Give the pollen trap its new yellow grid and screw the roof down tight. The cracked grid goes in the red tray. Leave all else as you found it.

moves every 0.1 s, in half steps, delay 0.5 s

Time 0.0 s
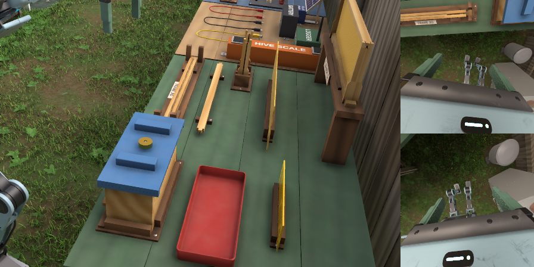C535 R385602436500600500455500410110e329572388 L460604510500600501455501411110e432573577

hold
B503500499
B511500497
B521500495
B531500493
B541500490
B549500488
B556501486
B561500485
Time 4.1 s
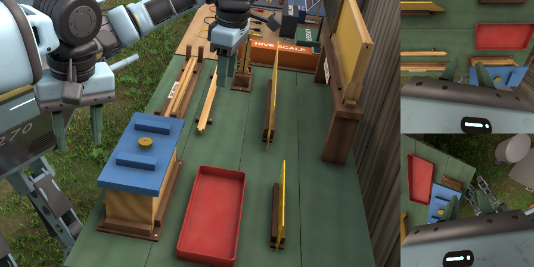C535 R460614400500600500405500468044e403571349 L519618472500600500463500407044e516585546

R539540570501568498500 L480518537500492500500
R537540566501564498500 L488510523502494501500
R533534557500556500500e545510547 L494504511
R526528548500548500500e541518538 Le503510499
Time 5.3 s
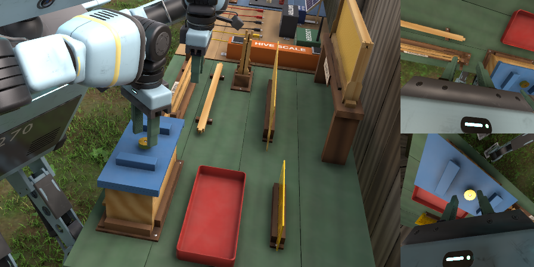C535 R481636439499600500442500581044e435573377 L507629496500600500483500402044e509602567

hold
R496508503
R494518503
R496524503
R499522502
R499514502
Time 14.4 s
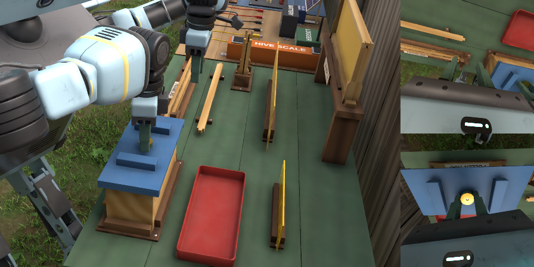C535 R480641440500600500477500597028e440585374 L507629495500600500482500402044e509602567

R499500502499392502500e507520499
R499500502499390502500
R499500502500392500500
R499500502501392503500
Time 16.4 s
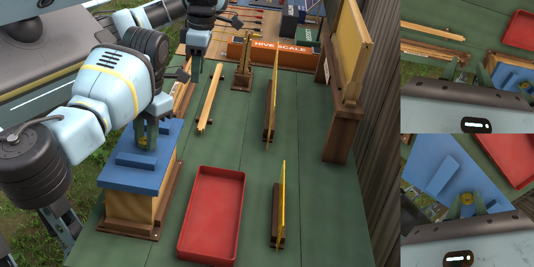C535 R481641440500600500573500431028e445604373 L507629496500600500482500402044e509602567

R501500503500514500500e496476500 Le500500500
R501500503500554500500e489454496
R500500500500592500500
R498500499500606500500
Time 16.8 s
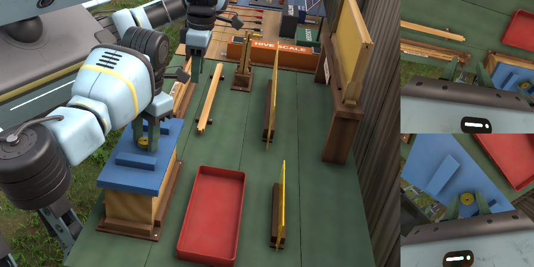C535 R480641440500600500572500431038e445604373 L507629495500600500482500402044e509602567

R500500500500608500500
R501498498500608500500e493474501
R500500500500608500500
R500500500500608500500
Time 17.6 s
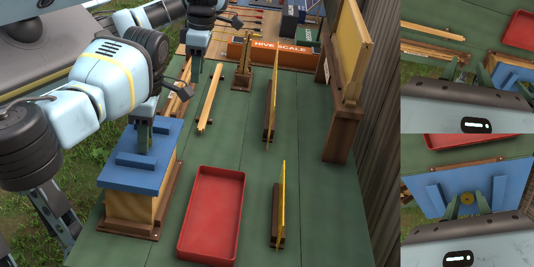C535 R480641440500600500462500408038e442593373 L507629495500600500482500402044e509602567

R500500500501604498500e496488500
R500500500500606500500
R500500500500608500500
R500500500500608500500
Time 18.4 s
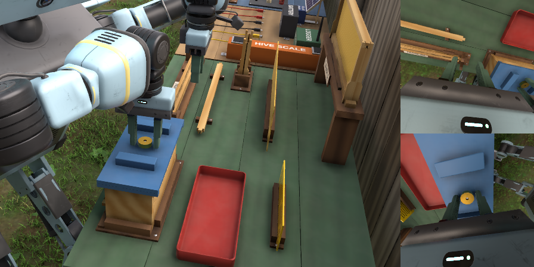C535 R480641440500600500410500543038e440584374 L507629495500600500482500402044e509602567

R500500500500608500500
R500500500500608500500e485462519
R500500500500608500500
R500500500500608500500
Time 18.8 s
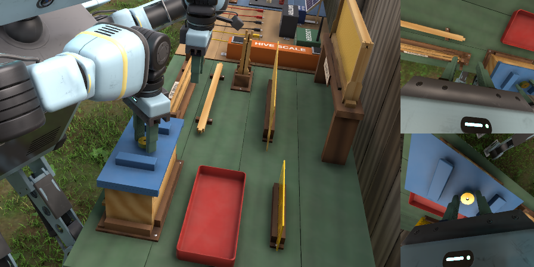C535 R480641440500600500461500592038e437578376 L507629495500600500482500402044e509602567

R500500500500608500500
R500498500500608500500
R500498500500608500500
R500500500500608500500e482460538
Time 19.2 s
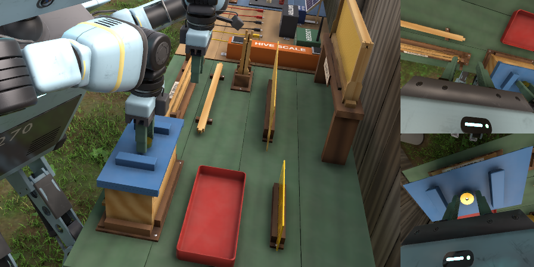C535 R480641440500600500550500587038e434570380 L507629495500600500482500402044e509602567

R499500502499596502500
R499500502499556502500
R500500500500520500500
hold
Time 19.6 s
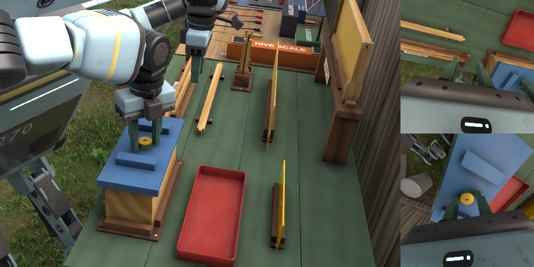C535 R481641440500600501595500532038e431563385 L507629495500600500482500402044e509602567

hold
R500500500500498500462
hold
hold
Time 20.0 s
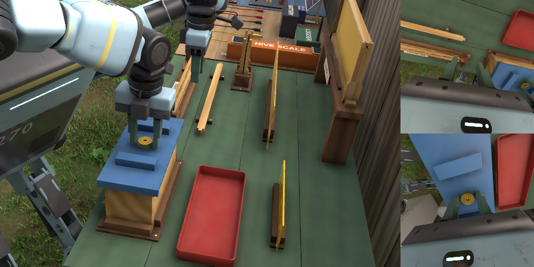C535 R480641440500600500597500476038e428558390 L507629496500600500482500402044e509602567

hold
R500500500500490500500e506510489
R497500501500448500500e525548454
R500500500500410500500e540582431
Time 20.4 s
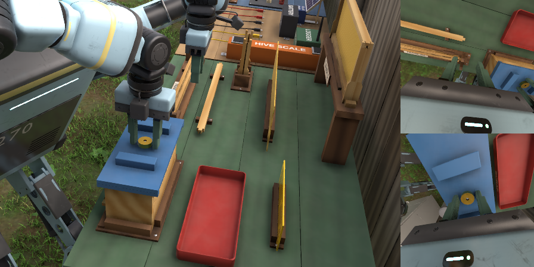C535 R480641440500600500597500476029e428558390 L507629495500600500482500402044e509602567

R501500498500396500500
R500500500502392501500
R499500502502392501500
R500500500502390501500
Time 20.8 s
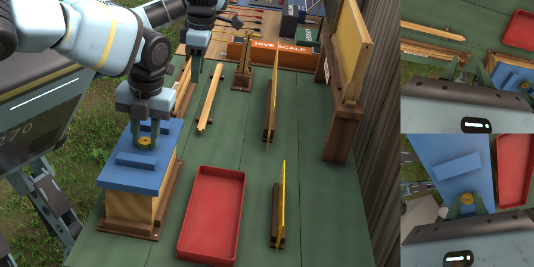C535 R480641440500600500600500493028e430562386 L507629496500600500482500402044e509602567

R500500500502390501500
R502500501500394500500
R502500501500392500500
R499500502500390500500
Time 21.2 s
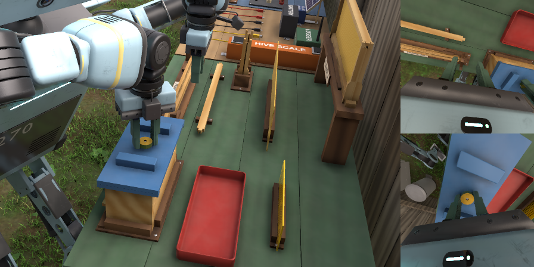C535 R480641440500600500581500559028e436574377 L507629495500600500482500402044e508602567

R499500502500392500500
R501500503500392500500e507524495
R499500502500394500500e504510500
R499500502500396500500
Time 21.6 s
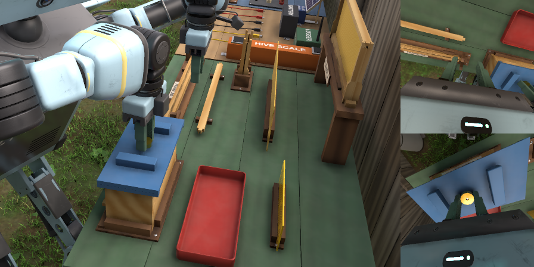C535 R480641440500600500501500600028e439582374 L507629495500600500482500402044e508602567

R499500502500394500500
R499500502499392502500
R499500502499394502500e508520502
R499500502500392500500
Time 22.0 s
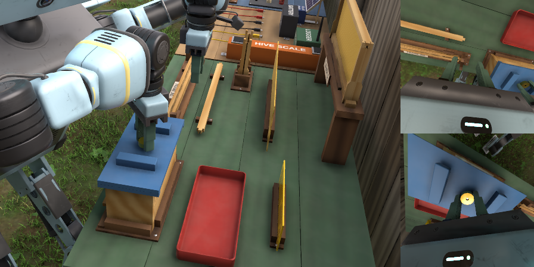C535 R480641440500600500435500576028e440587373 L507629495500600500482500402044e509602567

R499500502500390500500
R499500502499390502500
R499500502499392502500e504516500
R499500502499392502500
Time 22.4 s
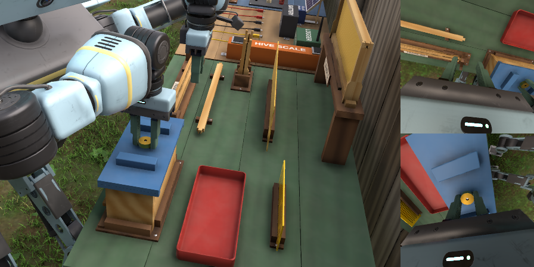C535 R481641440500600500400500496028e442592373 L507629495500600500482500402044e509602567

R499500502499390502500
R500500500499392502500
R498500499499392502500
R498500499499392502500
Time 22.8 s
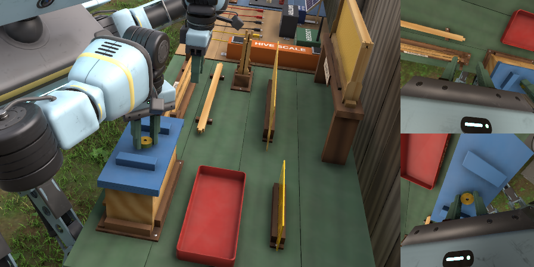C535 R481641440500600500428500431028e443596372 L507629495500600500482500402044e509602567

R498500499499392502500e504508502
R498500499500398500500
R498500499500438500500
R500500500500478500500
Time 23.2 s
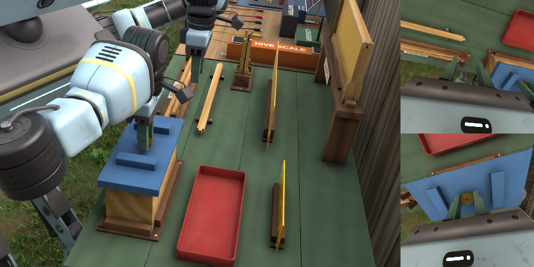C535 R481641440500600500512500401028e444601373 L507629495500600500482500402044e509602567

hold
hold
R500500500498500499510
hold
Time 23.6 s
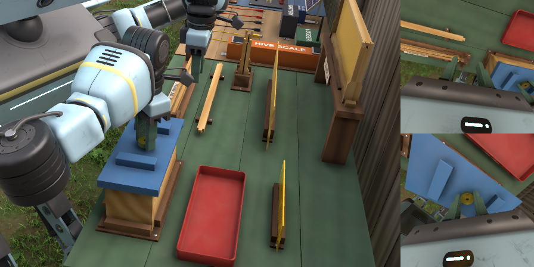C535 R481641440500600501570500428028e445603373 L507629495500600500482500402044e508602567

hold
hold
R500500500500508500500e500494500
R500500500500546500500e489466494
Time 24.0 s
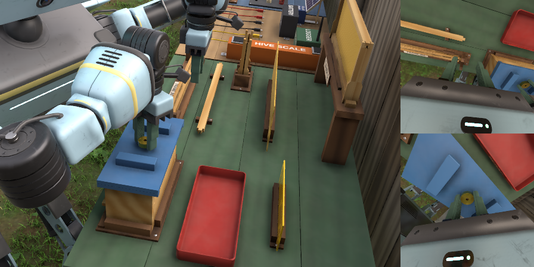C535 R481641440500600500573500431028e445603373 L507629495500600500482500402044e508602567

R500500500502586501500
R498500499502604501500e492472498
R500500500500608500500
R501498498500610500500
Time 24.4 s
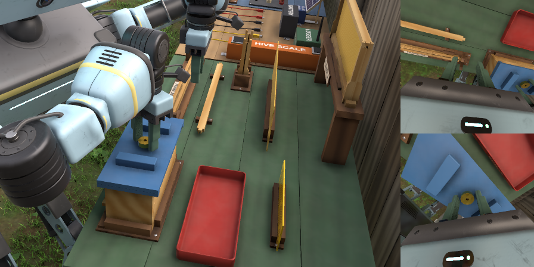C535 R480641440500600500571499430038e445602373 L507629495500600500482500402044e509602567

R500500500500608500500
R500500500500608500500
R500500500500608500500e492472502
R500500500500610500500
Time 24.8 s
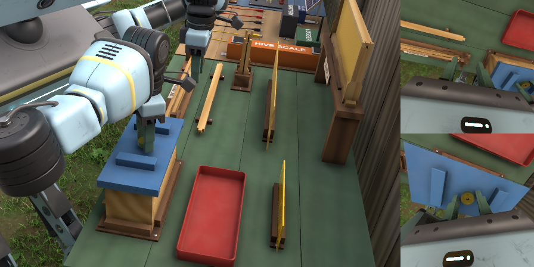C535 R480641440500600500517500401038e443595373 L507629495500600500482500402044e509602567

R500500500501610498500
R500500500500606500500
R500500500500604500500
R499500502500604500500
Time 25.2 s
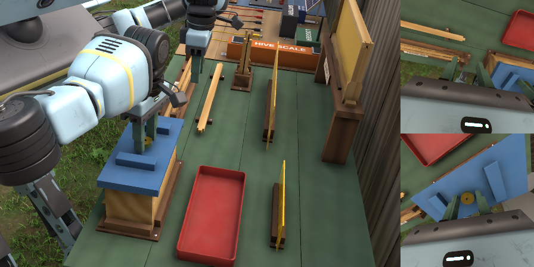C535 R480641440500600500431500427038e442591373 L507629495500600500482500402044e509602567

R500500500500606500500
R500498500500606500500
R500500500500608500500
R500500500500610500500
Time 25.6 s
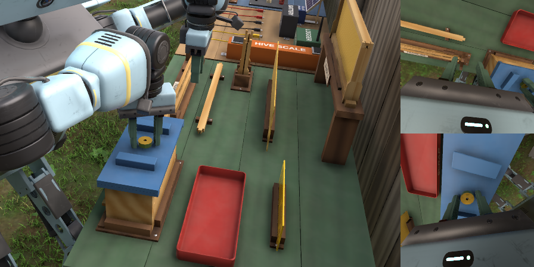C535 R480641440500600500400500490038e440586374 L507629495500600500482500402044e509602567

R500500500498608499500
R500500500500606500500
R500500500500608500500
R500500500500610500500e484462516
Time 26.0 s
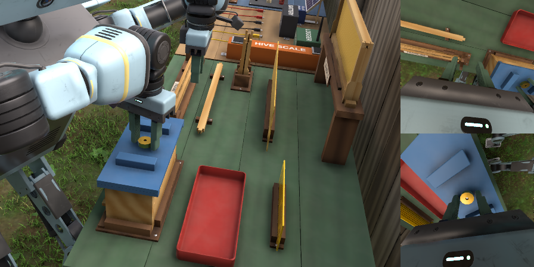C535 R480641440500600500431500573038e438581375 L507629495500600500482500402044e509602567

R499500502500608500500
R500498500500608500500
R500500500500608500500
R500500500500608500500
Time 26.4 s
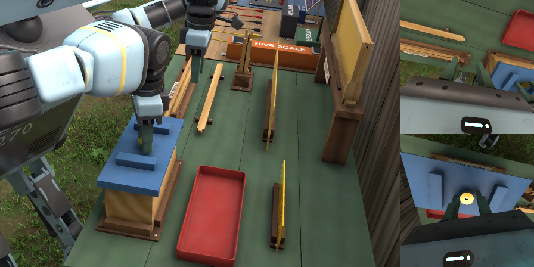C535 R480641440500600500496500600038e436575377 L507629495500600500482500402044e509602567

R499500502500606500500e482462533
R500500500500608500500
R500498500500604500500
R500498500500566500500
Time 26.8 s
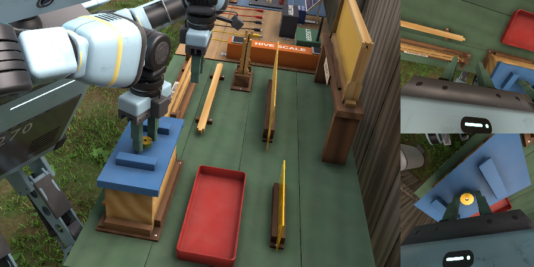C535 R481641440500600500571500570038e433567382 L507629495500600500482500402044e509602567

R500500500500524500500
hold
hold
R500500500499498502462
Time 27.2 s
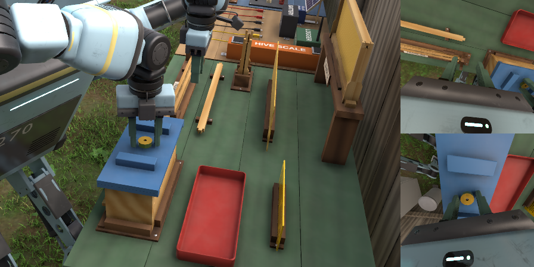C535 R481641440500600500600500496038e428559389 L507629495500600500482500402044e509602567

hold
R500500500500500500500
hold
R500500500500494500500
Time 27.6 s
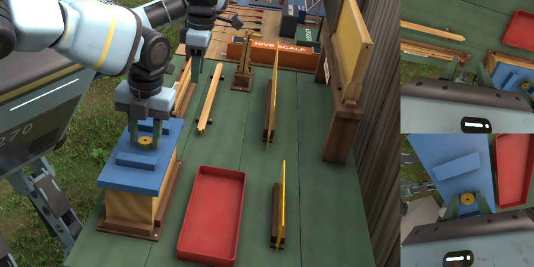C535 R481641440500600500597500476038e428558390 L507629495500600500482500402044e509602567

R499500502500458500500e520536463
R499500502500416500500e540578431
R500500500502396501500e538580439
R501500498502392501500
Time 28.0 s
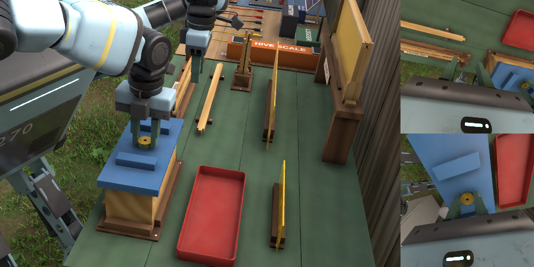C535 R481641440500600500597500476028e428558390 L507629495500600500482500402044e509602567

R500500500500390500500
R500500500500392500500
R500500500502392501500
R502500501500392500500
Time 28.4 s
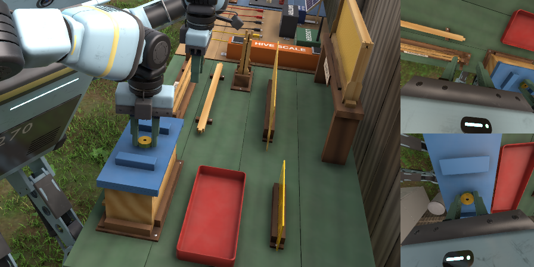C535 R480641440500600500598500518028e434570380 L507629495500600500482500402044e509602567

R502500501500392500500
R500500500502392501500
R500500500502392501500e508526493
R500500500500392500500
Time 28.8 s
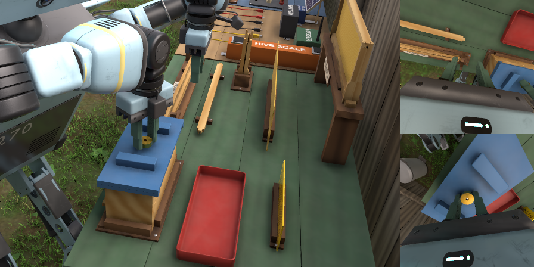C535 R480641440500600500553500585028e437578376 L507629495500600500482500402044e508602567

R501500503500394500500e505514498
R501500503500396500500
R499500502500396500500
R499500502500394500500e507520499
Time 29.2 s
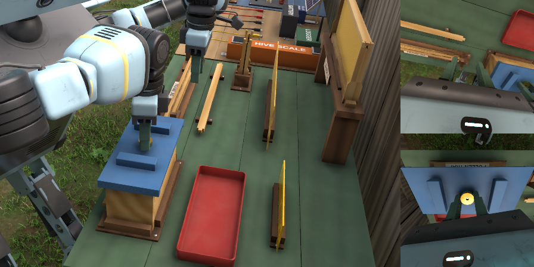C535 R480641440500600500475500597028e440585374 L507629495500600500482500402044e509602567

R499500502499392502500
R499500502499392502500
R499500502500390500500
R499500502500392500500
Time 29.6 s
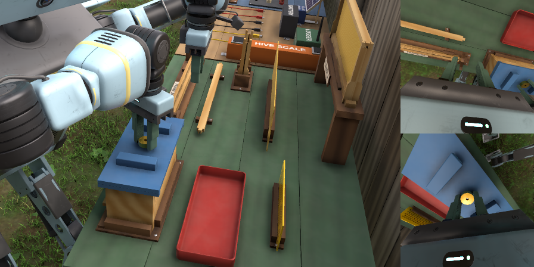C535 R481641440500600500408500540028e441589373 L507629495500600500482500402044e509602567

R499500502499392502500e504516500
R499500502499392502500
R497500501499390502500
R497500501499392502500
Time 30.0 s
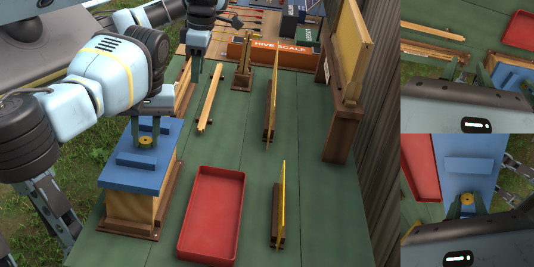C535 R481641440500600500405500470028e442594373 L507629495500600500482500402044e509602567

R498500499499390502500
R498500499499392502500
R498500499499392502500e504510502
R498500499497394501500
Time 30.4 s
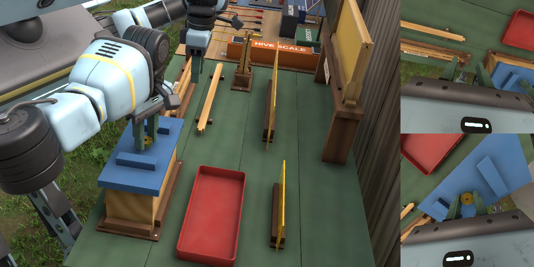C535 R481641440501600500457500410028e444598373 L507629495500600500482500402044e509602567

R498500499498428499500
R500502500500472500500
hold
L500500500
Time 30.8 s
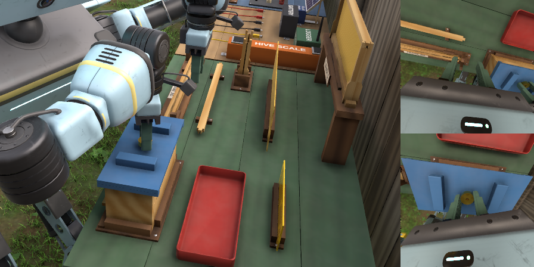C535 R481641440500600501547500412028e445602373 L507629495500600500482500402044e509602567

R498500499500500500510
hold
R501500498
hold
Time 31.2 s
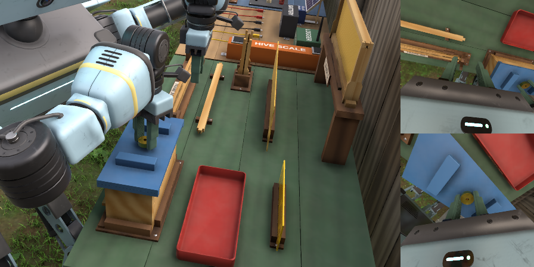C535 R481641440500600501572500431028e445603373 L507629495500600500482500402044e509602567

R500502500500504500500
R500500500500538500500e493464501
R500500500500580500500
R500498500500602500500e491464500
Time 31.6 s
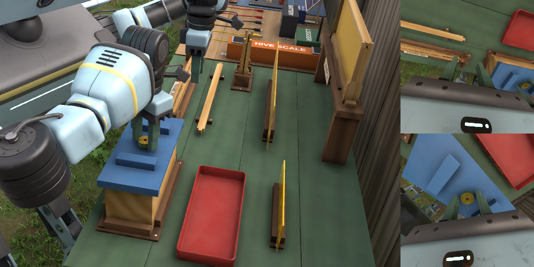C535 R480641440500600500573500431038e445603373 L507629495500600500482500402044e508602567

R500500500500608500500
R500498500500610500500
R500500500500608500500
R500500500500608500500
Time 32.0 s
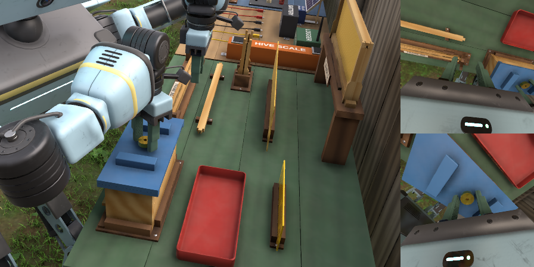C535 R481641440500600500549500413038e444598372 L507629495500600500482500402044e508602567

R500500500500608500500
R500500500500608500500e492474502
R500500500500608500500
R500500500500606500500
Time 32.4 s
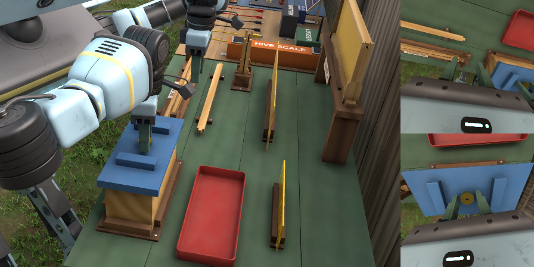C535 R480641440500600500479500402038e442593373 L507629495500600500482500402044e509602567

R500500500501604498500
R500498500501604498500
R500500500500606500500
R500500500500608500500
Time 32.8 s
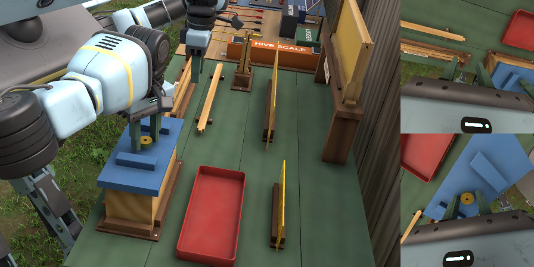C535 R480641440500600500409499458038e441588373 L507629495500600500482500402044e509602567

R500500500500608500500
R499500502500608500500
R500500500500606500500
R500500500500608500500
